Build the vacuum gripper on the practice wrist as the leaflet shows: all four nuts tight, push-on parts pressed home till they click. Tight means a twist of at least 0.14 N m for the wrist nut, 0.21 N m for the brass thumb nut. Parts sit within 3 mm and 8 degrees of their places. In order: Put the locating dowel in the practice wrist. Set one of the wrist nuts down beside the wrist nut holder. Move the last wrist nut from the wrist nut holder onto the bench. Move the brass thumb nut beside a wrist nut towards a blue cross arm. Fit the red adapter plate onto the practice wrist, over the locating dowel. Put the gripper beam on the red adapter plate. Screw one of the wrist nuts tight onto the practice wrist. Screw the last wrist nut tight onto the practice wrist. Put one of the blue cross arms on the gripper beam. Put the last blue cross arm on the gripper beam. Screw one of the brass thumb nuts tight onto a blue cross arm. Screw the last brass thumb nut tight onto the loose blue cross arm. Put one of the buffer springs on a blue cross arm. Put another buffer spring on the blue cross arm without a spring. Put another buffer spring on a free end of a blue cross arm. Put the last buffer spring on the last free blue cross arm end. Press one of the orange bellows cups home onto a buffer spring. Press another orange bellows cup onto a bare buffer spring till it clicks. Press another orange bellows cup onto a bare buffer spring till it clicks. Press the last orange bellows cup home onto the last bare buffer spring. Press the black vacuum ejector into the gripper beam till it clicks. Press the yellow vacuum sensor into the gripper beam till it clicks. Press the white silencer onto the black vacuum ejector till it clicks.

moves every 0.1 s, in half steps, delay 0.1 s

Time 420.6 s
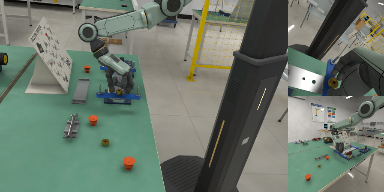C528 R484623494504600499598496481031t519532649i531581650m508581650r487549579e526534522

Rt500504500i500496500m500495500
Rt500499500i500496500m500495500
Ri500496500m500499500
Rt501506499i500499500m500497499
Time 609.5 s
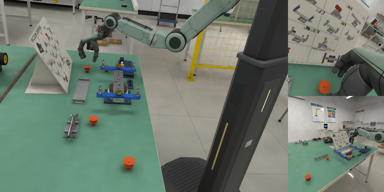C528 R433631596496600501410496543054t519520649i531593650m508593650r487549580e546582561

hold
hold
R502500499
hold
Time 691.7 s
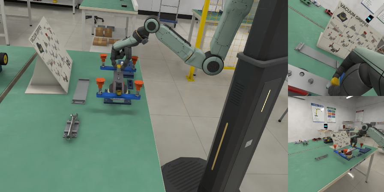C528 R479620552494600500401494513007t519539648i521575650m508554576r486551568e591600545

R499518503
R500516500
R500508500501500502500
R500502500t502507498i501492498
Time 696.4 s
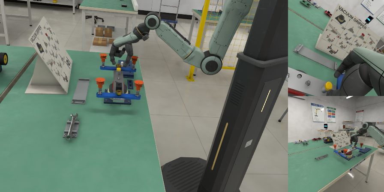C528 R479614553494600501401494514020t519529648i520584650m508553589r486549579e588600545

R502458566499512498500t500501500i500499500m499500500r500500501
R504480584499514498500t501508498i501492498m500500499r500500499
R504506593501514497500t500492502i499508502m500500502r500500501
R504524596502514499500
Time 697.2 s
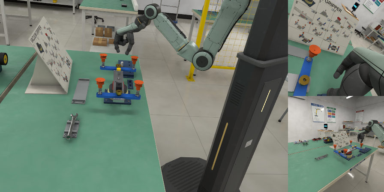C528 R480612587495600500406496534017t520531649i520581650m508553590r486549579e582598552

R502540590503516501500
R502538590503516501500
R504540588502514499500
R504542581502514499500
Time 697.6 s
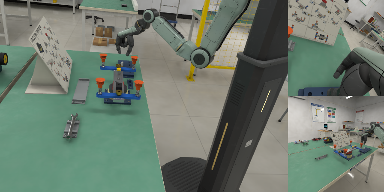C528 R481621607496600501410496544017t519531649i520581650m508553590r486549579e581597557

R503542571503514501500
R501538548503510501500
R499530526503506501500
R500516512
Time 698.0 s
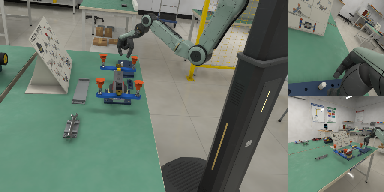C528 R482630622497600501415497552017t519531649i520581650m508553590r486549579e579596562

hold
R500500500500500500500
R499500498
R498502497
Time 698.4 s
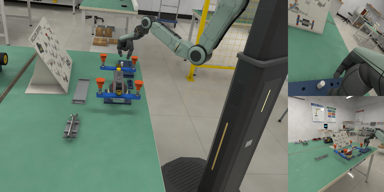C528 R482632624497600502415497553017t519531649i520581650m508553590r486549579e579596562

R492512486
R487524475500502500500
R490530480
R494532490
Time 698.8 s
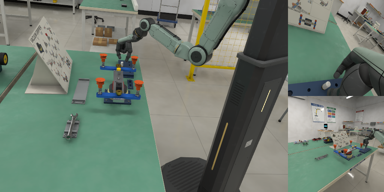C528 R480636620497600502416497554017t519531649i520581650m508553590r486549579e579597560

R498532497
R500528500
R500516500501500502500
hold
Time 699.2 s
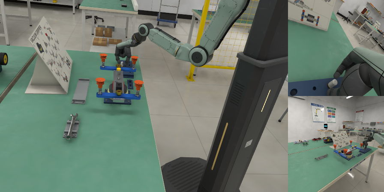C528 R479642620497600502416497554017t519531649i520581650m508553590r486549579e580597559

hold
R500500500
Rt500503500i499499500
Rt500507500i500496501
Ri500496500
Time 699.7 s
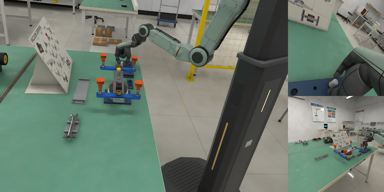C528 R479643620496600502416496554015t519533649i520581650m508553590r486549579e580597559

Rt500506500i501495500
Rt500505500i501493500
Rt500505500
Rt500505500i500494500
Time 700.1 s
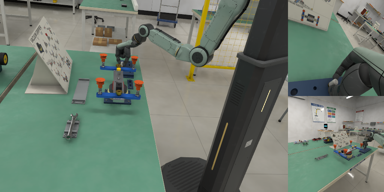C528 R479642620496600502416496554004t519540649i521574651m508553590r486549579e580597559

Rt500501499i500498499
Rt501504498i501495498m500500499r500500499
Rt501508497i502491497m500499496r500500496
R500498500i501492498
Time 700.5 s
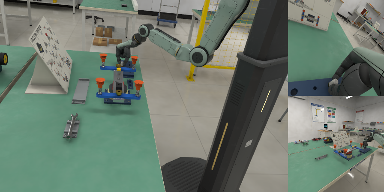C528 R479642620496600502416496554002t520541649i521572650m508553589r486549579e580597559

R500490500m500500496r500500496
R500482500m500500496r500500497
R500480500m500500496r500500497
R500484500m500500496r500501497
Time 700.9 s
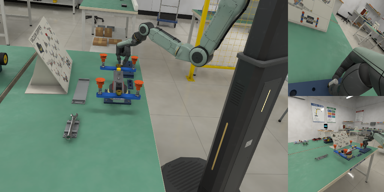C528 R479640620496600502416496554001t520542648i521571650m508552584r486549574e580597559

R500492500
R500496500m500500496r500501497
hold
Rm500500497r500501497
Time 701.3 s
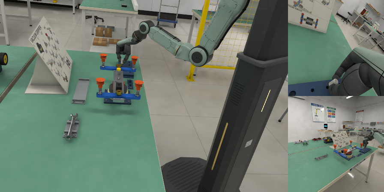C528 R479638620496600502416496554001t520542648i521571650m508552579r486550570e579597559

R500496500m500501498
R501474497500496500500
R500448493500490500500
R500424481500486500500
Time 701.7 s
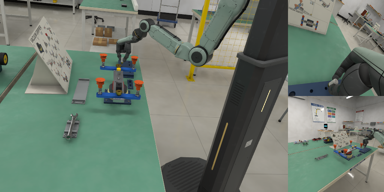C528 R479634619496600502415496552001t520542648i521571650m508553577r486551568e579597560

R502410468499484498500
R501412448499482498500
R500424430500480500500
R501442413499480498500
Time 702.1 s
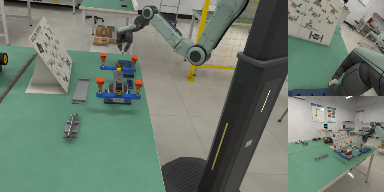C528 R480615610496600502409495541001t520542648i521571650m508553577r486551568e577596560

R502456403497480499500
R502470398497480499500
R502482394499480498500
R502492391499482498500
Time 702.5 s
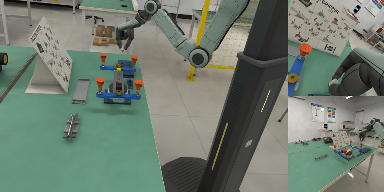C528 R480606586496600502403495525001t520542648i521571650m508553577r486551568e579597554

R501500390497482499500
R503504389497480499500
R502506391497480499500
R502508391497480499500
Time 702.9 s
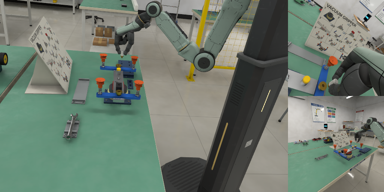C528 R481606565496600501401496513001t520542648i521571650m508553577r486551568e582599549

R502508391498480501500
R502508391498482501500
R502506391497482499500
R503506393497480499500
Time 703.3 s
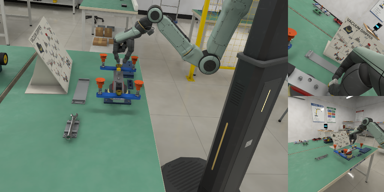C528 R482608538496600500400496497001t520542648i521571650m508553577r486551568e586599544

R502508394498480501500
R502512398498482501500
R501514408497484499500
R502520433497486499500
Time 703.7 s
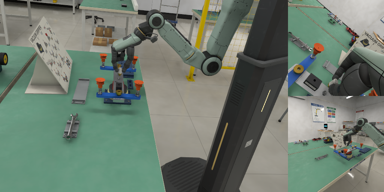C528 R483610518496600500401496484001t520542648i521571650m508553577r486551568e586599541

R501522460498490501500
R500514481
R500504496
hold
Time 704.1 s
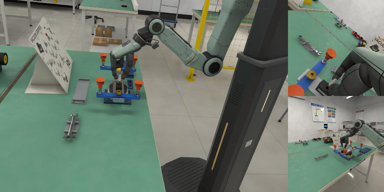C528 R483613510495600499402495478001t520542648i521571650m508553577r486551568e587599540

hold
R501510502
R501518502
R501518502
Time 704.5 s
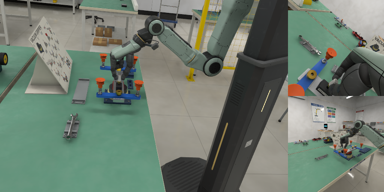C528 R483615510495600499402495478001t520542648i521571650m508553577r486551568e587600540

R500514500
R500508500
hold
R500500500
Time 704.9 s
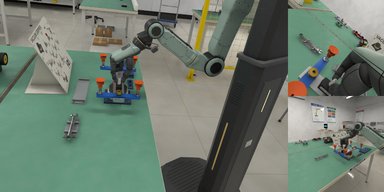C528 R483618510495600499402495478001t520542648i521571650m508553577r486551568e589600540

hold
Rt501511497i502489497r500501500
Rt502523492i504478491m500500501r500500501
R500500500t505536484i507466483
R500506500t505538482i507463481
R500510500m500501499r500501499
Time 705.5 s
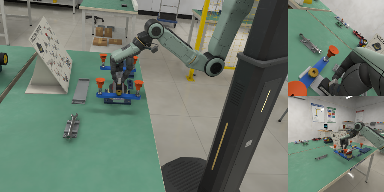C528 R483618510495600499402495478000t519543648i521570650m508553577r486551569e589600540

R500514500
R500518500
R500524500m500500499
R500528500
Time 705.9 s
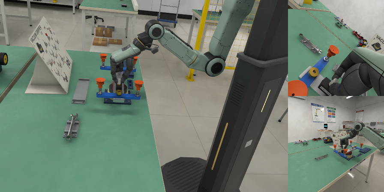C528 R483618510494600499403494478000t519544648i522570650m508554576r486552568e589600540

hold
hold
R498518501
R498508501
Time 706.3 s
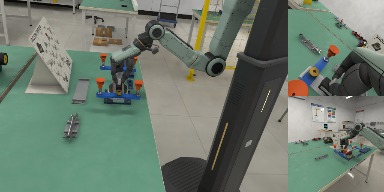C528 R483618510494600499403494479000t519544648i522570650m508554576r486552568e590600540

R498500501
R498494501
R500492500
hold
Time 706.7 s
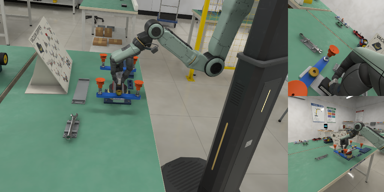C528 R483618510496600499402495478000t519543648i522570650m508554576r486552568e589600540

hold
Rt503520493i503480492
Rt500501500i500499500
Rt500499500i500501500
hold
Rt500501499i500501499
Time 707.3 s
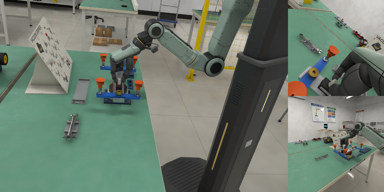C528 R483617510495600499402495478004t518540649i522572650m508554576r486552568e589600540

Rt500500499
Rt500496500i499504500m500500501r500500501
Rt501491500i499509500m500500502r500498505
Rt501490500i498509500m500498508r500497508
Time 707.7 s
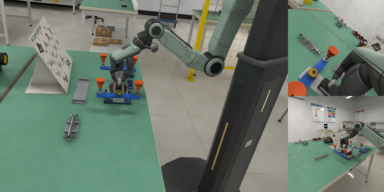C528 R483617510495600499402495478007t518538648i521574650m508554576r486552568e589600540

Rt501494500i499505500m500499505r500497508
Rm499499509r500499506
Rr500500504
R500492500m500500506
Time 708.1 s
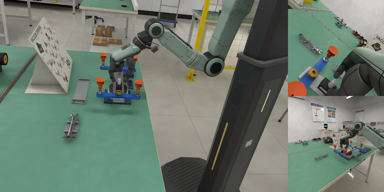C528 R483617510495600499402495478017t519531648i520582650m508552585r486548578e589600540

R500476500
R500466500m500500502
R500468500
R500478500
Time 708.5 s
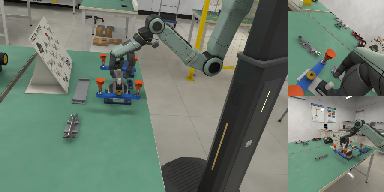C528 R483612510495600499402495479017t519531648i520581650m508552589r486549579e587599540

hold
hold
hold
R511482498t500496500i499504500
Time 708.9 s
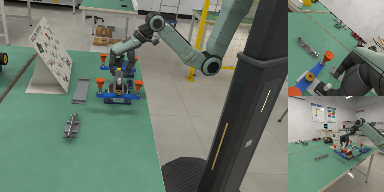C528 R483610510495600499402495479017t519531648i520581650m508552589r486549579e585599539

R524462497t500492500i499508500
R536444495t500489500i499511500
R544436495t500489500i499511500
R545434494t500489500i500511500
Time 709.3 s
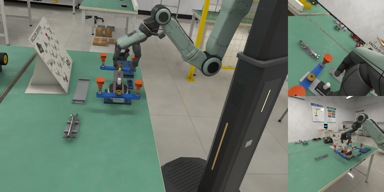C528 R491599509495600499402494479033t519520648i519592650m508552589r486549579e585599538

R541440494t500489500i500511500
R530454496t500488500i500511500
R520468495t500488500i500511500
R510482497t500488500i500511500
